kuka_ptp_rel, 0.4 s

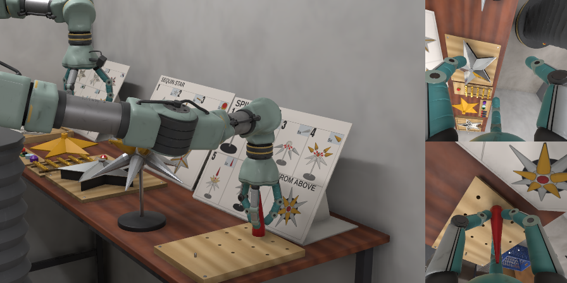R joints 73 31 -69 42 -142 105 -113, 640 -363 38, 0 0 -100, 0 -100 0, 22, tips 0 -18 147, 17 9 148, -17 10 148. L joints 112 30 -105 94 -104 104 -121, 517 146 257, 0 0 -100, -86 -51 0, 114, tips 0 65 146, 57 -32 146, -56 -33 147. Torso joints 381. Base. Camera -465 -1342 595, 68 69 -25, 72 -70 0

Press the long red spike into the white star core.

R: PTP_REL {A1 -0.01, A2 0.03, A3 0.00, A4 0.07, A5 0.00, A6 0.01, A7 0.03}
R: GRIP(3.0)
R: SET_thumb({thumb_x 0.0, thumb_y 21.4, thumb_z -14.7})
R: SET_index({index_x -27.4, index_y -15.2, index_z -22.9})
R: SET_middle({middle_x 29.9, middle_y -17.0, middle_z -23.8})
L: GRIP(113.4)
